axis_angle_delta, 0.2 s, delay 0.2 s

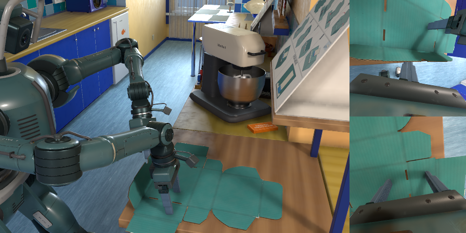R 524 -36 16, 19 0 -98, -2 -100 0, 88. L 412 116 55, 25 -41 -88, -19 -91 37, 0. Base. Camera 684 -839 658, -17 89 -42, 98 20 1

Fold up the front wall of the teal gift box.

right position: -0.1 -0.3 -2.1; rotation: 0.17 0.97 0.17 0.9; gripper: 9.0
left position: 4.7 -1.2 -0.1; rotation: -0.08 1.00 -0.02 11.1
base: 0.0 0.0 0.0
